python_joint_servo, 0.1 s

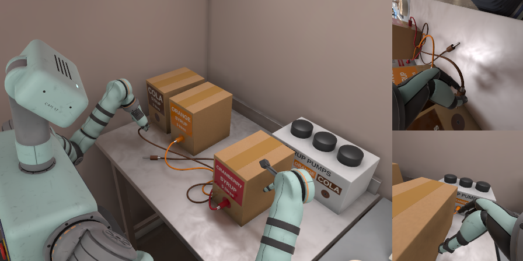R joints 47 42 -8 99 85 -90 70, 597 -195 160, 1 58 -81, 100 -2 0, 54, tips 12 -6 104, 13 84 105, 6 37 62. L joints 25 31 20 112 96 -138 -32, 477 395 62, 38 45 -81, -20 89 40, 5, tips 13 -27 104, 14 -52 105, 5 -38 53. Torso joints 213. Base. Camera 28 -587 828, 47 65 -60, 81 -59 0
right.servo_j([0.812, 0.730, -0.135, 1.722, 1.484, -1.567, 1.225])
right.gripper.move(0.054)
right.move_thumb(0.012, -0.006, 0.104)
right.move_index(0.013, 0.084, 0.105)
right.move_middle(0.006, 0.037, 0.062)
left.servo_j([0.438, 0.546, 0.356, 1.961, 1.673, -2.417, -0.556])
left.gripper.move(0.005)
left.move_thumb(0.013, -0.027, 0.104)
left.move_index(0.014, -0.052, 0.105)
left.move_middle(0.005, -0.038, 0.053)
torso.move(0.213)
base.move(0.000, 0.000, 0.000)

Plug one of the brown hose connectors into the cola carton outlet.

right.servo_j([0.813, 0.731, -0.135, 1.722, 1.484, -1.568, 1.226])
left.servo_j([0.448, 0.526, 0.451, 1.877, 1.686, -2.407, -0.800])
left.gripper.move(0.000)
left.move_thumb(0.014, -0.038, 0.100)
left.move_index(0.014, -0.041, 0.101)
left.move_middle(0.005, -0.038, 0.054)
